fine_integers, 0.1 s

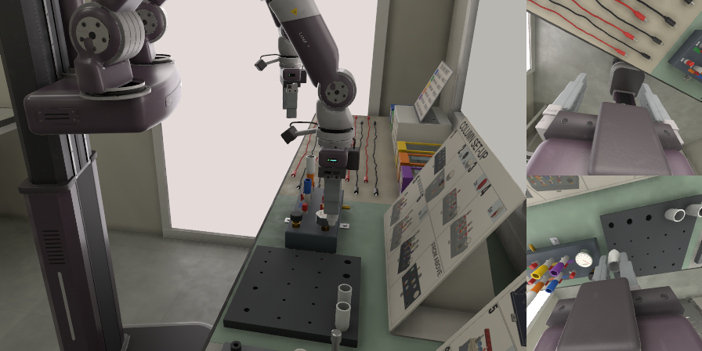R 469 -288 922, 1 -1 -100, -28 -96 1, 22. L 444 219 983, 0 0 -100, 0 -100 0, 94. Base. Camera 294 -1039 1297, 5 92 -38, 100 -6 -1
46926,-28838,92156,30993,-4396,229,2180,44402,21920,98350,-31412,0,48,9400,0,0,0

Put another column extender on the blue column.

46392,-23080,93746,31078,-4389,135,1880,44386,21891,98374,-31422,0,21,9400,4,-4,0
